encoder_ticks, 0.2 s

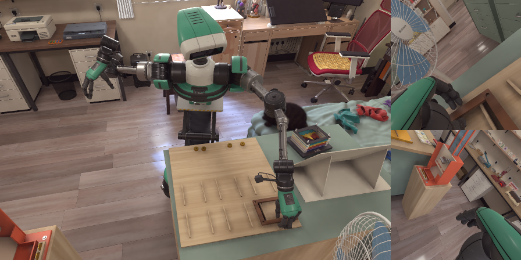R joints 131 102 -70 127 -100 115 -126, 327 -449 309, 0 0 -100, 76 -65 0, 96, tips 15 -12 123, 21 106 124, 4 106 125, -13 107 122, -28 104 102. L joints 103 33 -110 42 88 -45 30, 754 362 29, 0 0 -100, -97 -25 0, 22, tips 15 -28 124, 24 -65 125, 7 -66 126, -10 -40 66, -21 -39 60. Torso joints 190. Base. Camera 1264 68 925, -75 -6 -66, -8 100 0
3542,3204,1248,3498,911,3359,615,96,15,-12,123,21,106,124,4,106,125,-13,107,122,-28,104,102,3217,2427,797,2521,3044,1541,2386,22,15,-28,124,24,-65,125,7,-66,126,-10,-40,66,-21,-39,60,190,0,0,2048

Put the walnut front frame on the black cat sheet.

3542,3204,1248,3498,911,3360,615,96,15,-12,123,21,106,124,4,106,125,-13,107,122,-28,104,102,3217,2428,797,2522,3044,1541,2386,11,15,-34,124,24,-60,125,7,-60,126,-10,-41,66,-21,-39,60,190,0,0,2048
